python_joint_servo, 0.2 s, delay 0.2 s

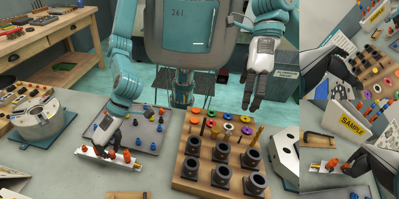R joints 37 6 -36 71 -9 -79 63, 570 -155 56, 0 0 -100, 86 -50 0, 6, tips 15 30 124, 16 59 125, 7 45 64. L joints 39 40 -37 134 31 -105 53, 417 193 248, 0 0 -100, -100 0 0, 96, tips 15 12 123, 21 -106 124, 4 -106 125. Torso joints 430. Base. Camera 844 64 533, -74 -23 -63, -28 96 -2
right.servo_j([0.651, 0.097, -0.632, 1.234, -0.161, -1.379, 1.103])
right.gripper.move(0.006)
right.move_thumb(0.015, 0.030, 0.124)
right.move_index(0.016, 0.059, 0.125)
right.move_middle(0.007, 0.045, 0.064)
left.servo_j([0.683, 0.690, -0.639, 2.342, 0.549, -1.832, 0.928])
left.gripper.move(0.096)
left.move_thumb(0.015, 0.012, 0.123)
left.move_index(0.021, -0.106, 0.124)
left.move_middle(0.004, -0.106, 0.125)
torso.move(0.430)
base.move(0.000, 0.000, 0.000)

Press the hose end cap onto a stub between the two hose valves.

right.servo_j([0.640, 0.092, -0.635, 1.185, -0.169, -1.326, 1.119])
right.gripper.move(0.000)
right.move_thumb(0.022, 0.074, 0.100)
right.move_index(0.026, 0.017, 0.098)
right.move_middle(0.007, 0.045, 0.063)
left.servo_j([0.687, 0.687, -0.641, 2.333, 0.548, -1.830, 0.925])
